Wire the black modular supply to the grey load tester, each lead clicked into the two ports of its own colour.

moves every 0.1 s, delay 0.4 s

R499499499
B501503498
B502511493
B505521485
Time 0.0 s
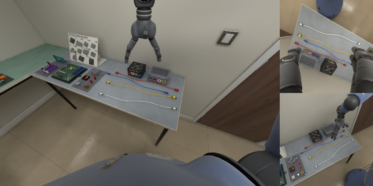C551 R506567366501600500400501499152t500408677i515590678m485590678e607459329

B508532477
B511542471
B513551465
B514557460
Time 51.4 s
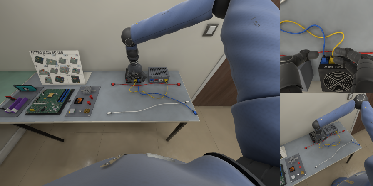C551 R496636394509600502402509516041t500467658i515531660m485531660e583507365

R523500486500518501500e522488490
R524499486499518501500e524493490
R524500486499518501500e528502491
R525501486500518500500e530508492
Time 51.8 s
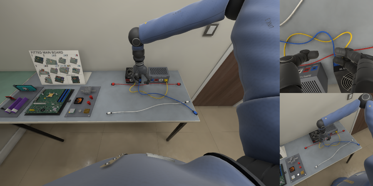C551 R506635388508600500408508539041t500467659i515531660m485531660e594508362

R524500486500518500500e530507491
R524500486500518501500
R524499486500518501500
R524500486500518500500
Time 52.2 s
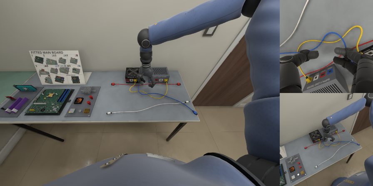C551 R516636383507600498422506562041t500467659i515531660m485531660e604505358

R523500486500518500500
R523500486500518500500e530505486
R524499486501518500500e528504485
R524499486501518500500e529506484
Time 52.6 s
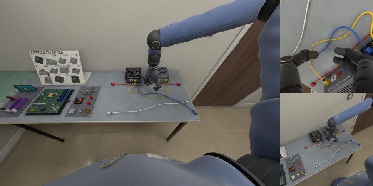C551 R527636377504600497441505581041t500467659i515531660m485531660e617508353

R524500485500518500500e528508484
R524500486500518500500e528508483
R523500486500518500500e529508482
R522500487501516500500e527507482
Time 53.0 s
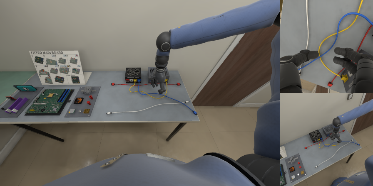C551 R537637372503600497465504594041t500467659i515531660m485531660e629510348

R514500491501510500500e516504488
R504499496500504500500
hold
hold
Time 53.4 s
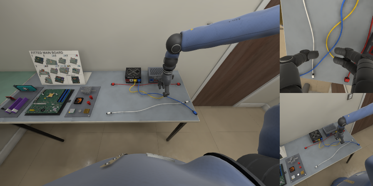C551 R547637366501600497491503600041t500467659i515531660m485531660e641512340

hold
hold
hold
R499499499
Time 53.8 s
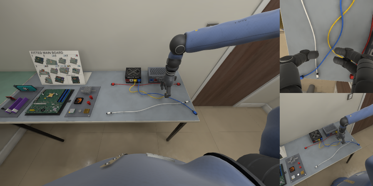C551 R550638365501600498497502600041t500467659i515531660m485531660e645513337

Re501501501
hold
R499499499e501499502
Re500499502
Re500497502
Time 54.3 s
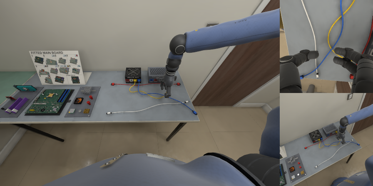C551 R550638365501600498497502600041t500467659i515531660m485531660e645513337

Re501498502
R499499499e501497503
Re500497503
Re500496503
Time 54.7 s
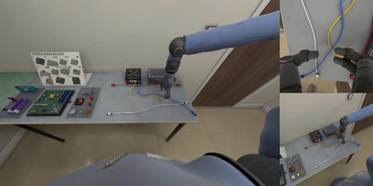C551 R550641365501600498497502600041t500467659i515531660m485531660e644515338

Re500495504
Re500494504
Re500495504
Re500495504
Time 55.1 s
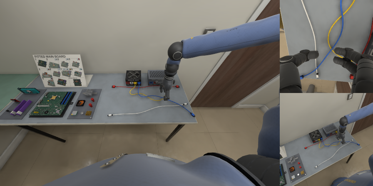C551 R550647365501600498497503600041t500467659i515531660m485531660e644519340

R500499499e500494503
Re499494503
Re499494503
Re499494503
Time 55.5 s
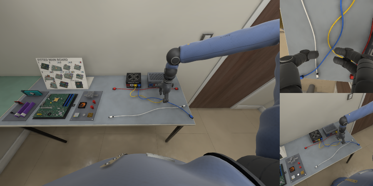C551 R550656365501600497497503600041t500467659i515531660m485531660e643524342

R499499498e499495503
Re499495503
Re499494503
Re498494503
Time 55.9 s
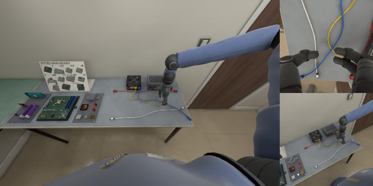C551 R550665365501600497497503600041t500467659i515531660m485531660e642530344

Re498493503
Re499494502
Re499494502
Re499494502
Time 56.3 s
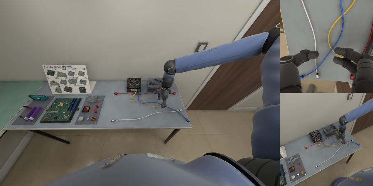C551 R550674365501600497497503600041t500467659i515531660m485531660e640536346

R500498499e498493502
Re499494502
Re499496501
Re500497501
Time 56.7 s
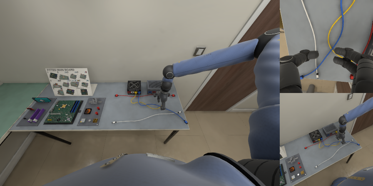C551 R549684364501600497497503600041t500467659i515531660m485531660e639542348

Re500497501
Re500495500
R499498499
hold
